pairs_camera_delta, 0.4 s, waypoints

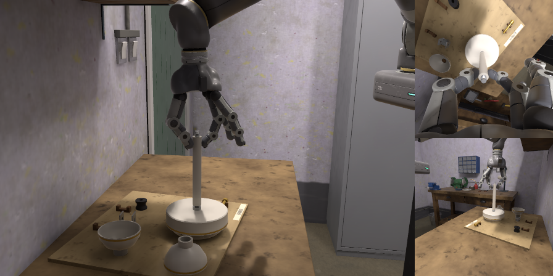R -23 3 988, 3 97 25, 95 -10 29, 15, tips 0 -22 175, 30 94 176, 0 17 177, -30 95 176. Camera 482, 1 -97 -24

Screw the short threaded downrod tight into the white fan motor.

position x=+0 y=-1 z=-1 rotation rx=-0.3 ry=+35.6 rz=+8.8 grip=-15 thumb thumb_x=+0 thumb_y=+13 thumb_z=-5 middle middle_x=+0 middle_y=-19 middle_z=-7 ring ring_x=+0 ring_y=+0 ring_z=+0
